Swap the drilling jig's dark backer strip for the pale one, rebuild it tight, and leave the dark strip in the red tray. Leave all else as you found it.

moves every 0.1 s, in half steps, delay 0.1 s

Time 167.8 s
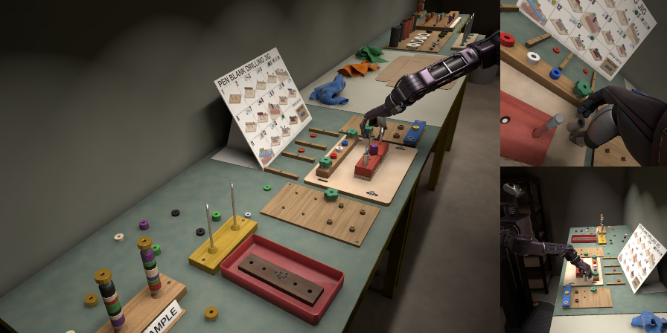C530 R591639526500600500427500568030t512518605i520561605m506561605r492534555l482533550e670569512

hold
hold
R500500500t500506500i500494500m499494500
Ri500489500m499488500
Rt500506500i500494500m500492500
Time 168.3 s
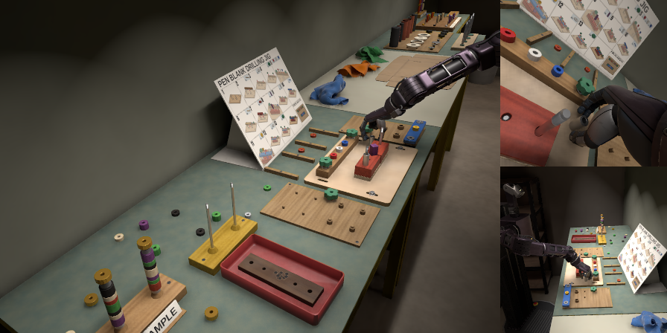C530 R591641526500600500427500568030t512518605i520561605m506561605r492534555l482533550e670569512

R500500497t500505500i500494500m500494500
Rt500505500
R500498497t500503499i500497499m500497499
R500488497t501508497i499496498m500495497r500500499l500500499
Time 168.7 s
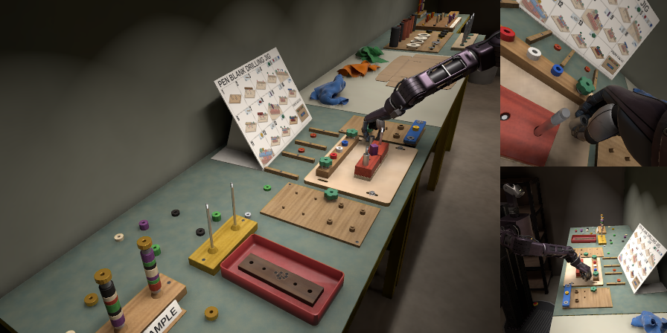C530 R591641527500600500427500568013t512526605i520552606m505551606r492534555l482533550e670569512

R500476497t501512496i499494498m500494497r500500497l500500498
R500458494l501500498
R500440492t501512496i499494498l501500498
R501418484500496500500r500500498l501501498e515452492
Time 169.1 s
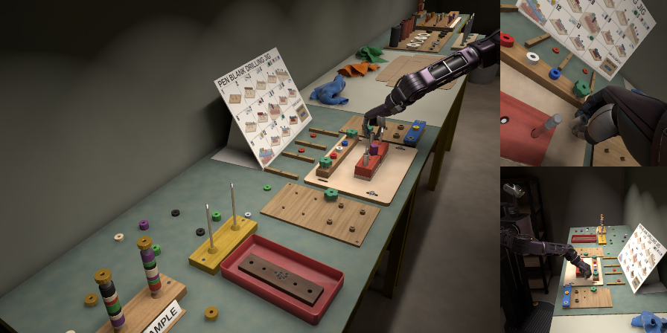C530 R591637526500600500427500568009t513528604i520550605m505549605r492534553l482533548e671567512

R502406474500492500500m500494498r500500498l500500498e521444489
R502406453500488500500i498493498r500500498l500500498e522446488
R503420438500484500500e519456488
R503452435500480500500r499500498l500500498
